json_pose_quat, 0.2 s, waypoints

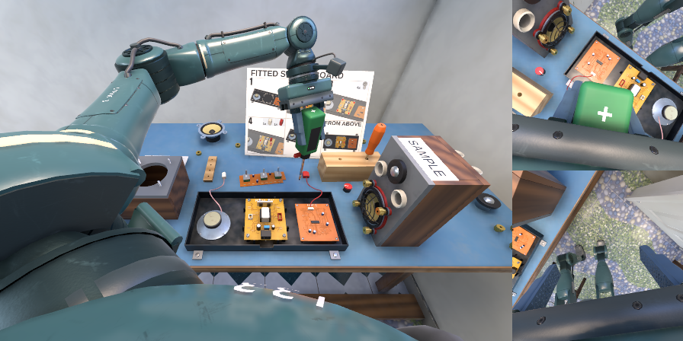R 421 -181 307, 0 0 -100, 0 -100 0, 110. L 488 214 230, -22 -45 -87, -90 45 0, 42. Base. Head 40 45. Camera 92 52 523, 55 45 -70, 64 -77 0
{"right": {"position": [0.421, -0.181, 0.307], "rotation": [0.000, -1.000, 0.000, 0.001], "gripper": 0.110}, "left": {"position": [0.488, 0.214, 0.230], "rotation": [0.219, 0.508, -0.821, 0.137], "gripper": 0.042}, "base": [0.000, 0.000, 0.000], "head": [0.693, 0.779]}

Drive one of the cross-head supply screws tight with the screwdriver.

{"right": {"position": [0.421, -0.181, 0.308]}, "left": {"position": [0.440, 0.229, 0.222], "rotation": [0.240, 0.374, -0.890, 0.102], "gripper": 0.032}}
